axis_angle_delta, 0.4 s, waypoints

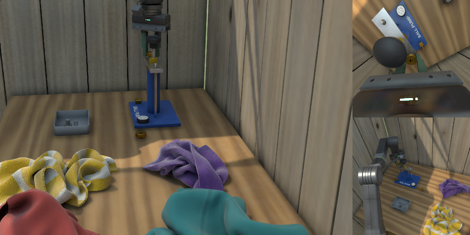R 715 218 192, 0 0 -100, -87 49 0, 27. Base. Camera 549 -1298 575, 15 92 -37, 99 -16 2

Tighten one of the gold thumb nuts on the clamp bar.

position: 0.3 0.0 0.0; rotation: -0.02 -0.02 -1.00 6.6; gripper: 4.2
base: 0.0 0.0 0.0
